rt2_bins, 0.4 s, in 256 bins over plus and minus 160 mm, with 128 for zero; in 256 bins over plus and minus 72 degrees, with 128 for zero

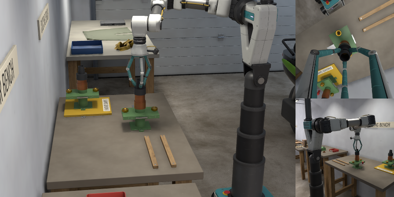R 561 -75 1037, 0 1 -100, 87 50 0, 29, tips 0 -21 198, 18 11 198, -18 10 198. Camera 921 1996 1707, -18 -93 -33, -98 19 0

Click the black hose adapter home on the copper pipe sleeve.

0 128 128 121 128 128 128 234 128 128 128 128 128 128 128 128 128
